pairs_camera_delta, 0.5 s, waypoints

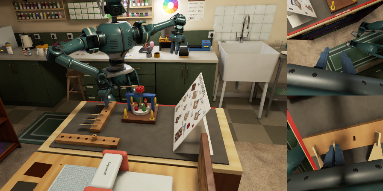R -248 58 1364, 5 88 47, -18 47 -87, 4. L 214 -305 1424, -18 95 25, -71 -30 64, 32. Base. Camera 734, -5 -88 -47

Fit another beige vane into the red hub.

R: position x=+6 y=-129 z=-70 rotation rx=+0.5 ry=+5.3 rz=+3.1 grip=-4 | L: position x=+0 y=+0 z=+0 | base forward=+0 left=+0 turn_left=+0.0
